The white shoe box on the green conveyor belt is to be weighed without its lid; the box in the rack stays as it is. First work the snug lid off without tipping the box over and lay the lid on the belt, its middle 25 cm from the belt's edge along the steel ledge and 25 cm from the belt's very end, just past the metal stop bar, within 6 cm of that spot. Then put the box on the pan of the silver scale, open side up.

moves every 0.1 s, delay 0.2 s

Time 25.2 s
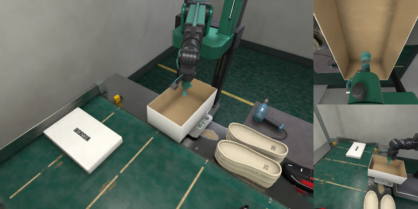C546 R531646418500600500410500544040e536600443

R500486500
hold
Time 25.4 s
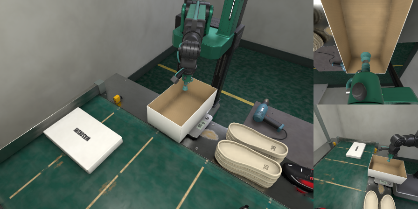C546 R531640418500600500410500544040e536595442

R500500500
hold
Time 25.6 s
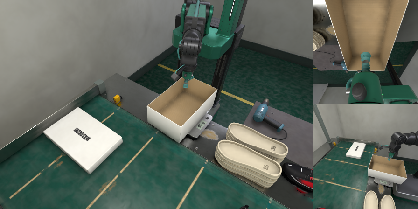C546 R531639418500600500410500544040e536594442

hold
hold
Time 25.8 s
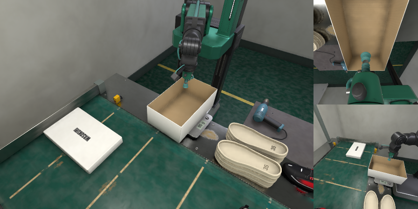C546 R531639418500600500410500544040e536594442

hold
hold
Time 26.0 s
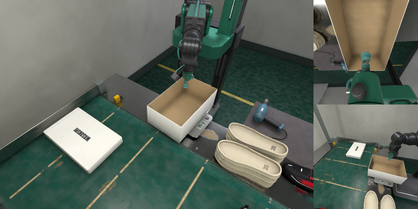C546 R531639418500600500410500544040e536594442

hold
hold
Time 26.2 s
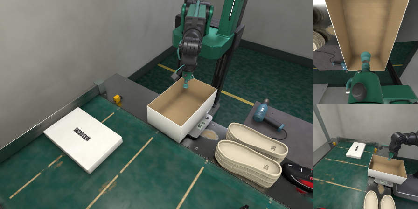C546 R531639418500600500410500544040e536594442

hold
hold
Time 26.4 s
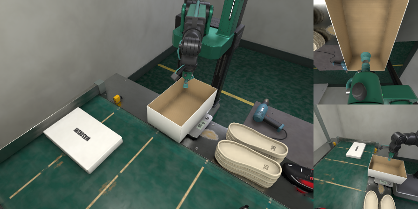C546 R531639418500600500410500544040e536594442

done
